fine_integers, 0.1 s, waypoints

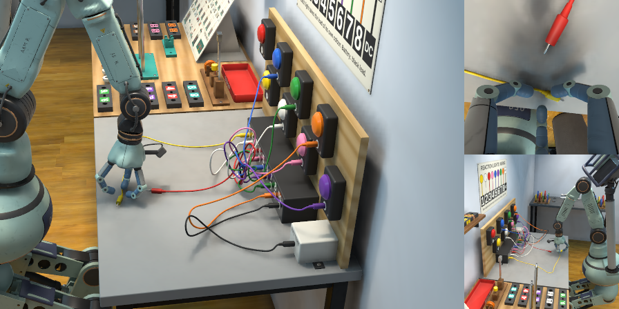R 226 -66 13, -18 -8 -98, -27 -95 13, 32, tips 0 -22 133, 21 12 132, -22 13 132. Base. Camera 202 -1495 988, 18 84 -52, 98 -19 4
22592,-6606,1263,29949,-4350,-2500,3235,0,-2246,13252,2065,1244,13209,-2224,1336,13197,0,0,0

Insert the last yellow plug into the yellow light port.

22636,-6394,1517,29948,-4347,-2515,3046,0,-2256,13188,2014,1188,13258,-2024,1114,13207,-32,6,0
